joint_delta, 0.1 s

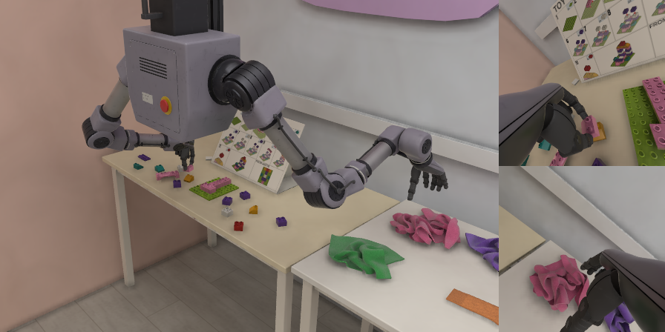R joints 23 23 87 24 -73 -1, 592 -425 195, 0 0 -100, 100 0 0, 96, tips 15 -12 123, 26 105 124, 5 106 125, -16 106 122, -40 102 103. L joints -26 34 104 1 -49 53, 348 481 55, 1 0 -100, -86 -51 0, 14, tips 14 -25 124, 22 -64 125, 5 -45 63, -12 -43 56, -28 -40 51. Torso joints 528. Base. Camera -764 -1086 910, 62 67 -41, 73 -68 1

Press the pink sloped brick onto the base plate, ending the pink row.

R500500500500500500500 L519433513417423570486t507464485i497533484m500500500r500500500l500500500 B500500500
